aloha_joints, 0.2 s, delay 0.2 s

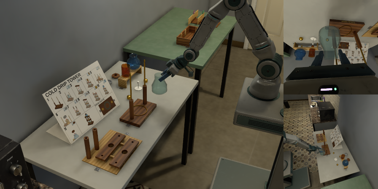R joints 3 29 10 127 10 -20 -13, 604 62 213, 68 8 -73, -12 99 0, 50. Torso joints 595. Base. Camera 90 1550 1167, 33 -76 -56, -92 -39 -1
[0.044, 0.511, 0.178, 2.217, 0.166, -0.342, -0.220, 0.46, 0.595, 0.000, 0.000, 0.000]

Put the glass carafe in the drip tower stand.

[-0.226, 0.499, 0.087, 2.191, 0.453, -0.328, -0.336, 0.41, 0.596, 0.000, 0.000, 0.000]
